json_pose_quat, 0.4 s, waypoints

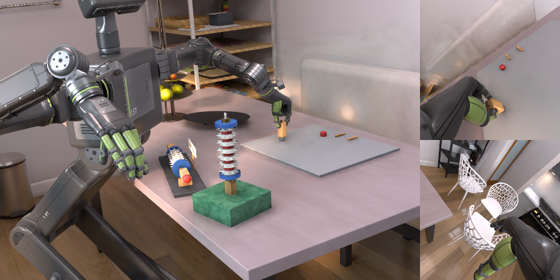R 298 -462 268, 0 0 -100, 94 -35 0, 96, tips 15 -12 123, 21 106 124, 4 106 125, -13 107 122, -28 104 102. L 395 484 75, 0 -1 -100, -54 -84 1, 9, tips 15 -30 124, 15 -63 126, 7 -44 70, -10 -40 62, -21 -39 56. Base. Camera 816 -1284 604, -35 89 -30, 93 35 -8
{"right": {"position": [0.298, -0.462, 0.268], "rotation": [0.002, -0.821, -0.571, 0.001], "gripper": 0.096, "thumb": [0.015, -0.012, 0.123], "index": [0.021, 0.106, 0.124], "middle": [0.004, 0.106, 0.125], "ring": [-0.013, 0.107, 0.122], "little": [-0.028, 0.104, 0.102]}, "left": {"position": [0.395, 0.484, 0.075], "rotation": [0.004, 0.960, -0.280, -0.001], "gripper": 0.009, "thumb": [0.015, -0.030, 0.124], "index": [0.015, -0.063, 0.126], "middle": [0.007, -0.044, 0.070], "ring": [-0.010, -0.040, 0.062], "little": [-0.021, -0.039, 0.056]}, "base": [0.000, 0.000, 0.000]}

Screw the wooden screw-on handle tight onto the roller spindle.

{"right": {"position": [0.298, -0.462, 0.267], "rotation": [0.004, -0.820, -0.572, 0.003]}, "left": {"position": [0.398, 0.475, 0.115], "rotation": [0.003, 0.961, -0.278, -0.001], "gripper": 0.000, "thumb": [0.017, -0.047, 0.119], "index": [0.018, -0.046, 0.120], "middle": [0.007, -0.044, 0.065], "ring": [-0.010, -0.041, 0.057], "little": [-0.021, -0.041, 0.053]}}
